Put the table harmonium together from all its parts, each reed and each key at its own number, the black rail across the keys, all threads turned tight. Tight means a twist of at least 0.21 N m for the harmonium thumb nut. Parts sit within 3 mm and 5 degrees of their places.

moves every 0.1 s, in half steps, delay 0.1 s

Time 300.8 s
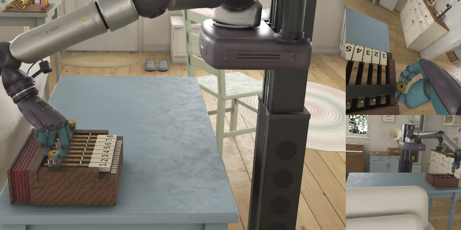C521 R435631518500600500588500452019t516528624i524564625m506562625r490542556l478541551e488544541

R502510504
R502508504
R502508501
R502506501
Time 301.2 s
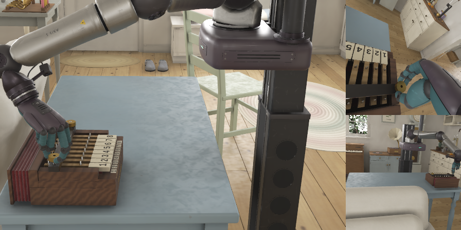C521 R435632518500600500588500452019t516528624i524564625m506562625r490542556l478541551e488545542

hold
hold
R502500504500504500500
R502500504500522500500
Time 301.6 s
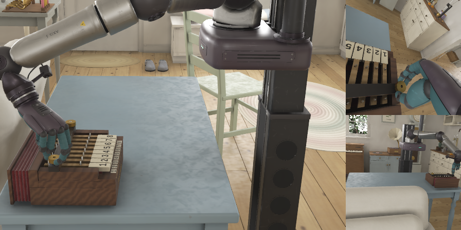C521 R435633518500600500588500452019t515528624i524564625m506563625r490542556l478541551e488545542

R502500504500546500500
R500500503500582500500
R500500503499612502500
R500500503499632502500
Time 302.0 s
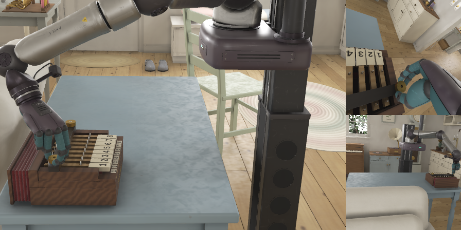C521 R435633518500600500573500431019t515529624i524564625m506563625r490542556l478541551e489542541

R502500504502642501500e567428464
R502500504500646500500
R502500504500648500500
R503500505499648502500e594444462
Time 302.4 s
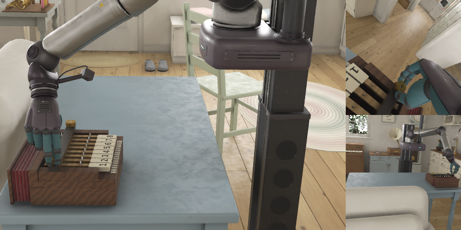C521 R435633518500600500508500400019t516528624i524563625m506562625r490542556l478541551e498531536

R502500507500648500500m500494497r500501500
R503500505500648500500
R503500505500648500500e590458477
R503500505500646503500
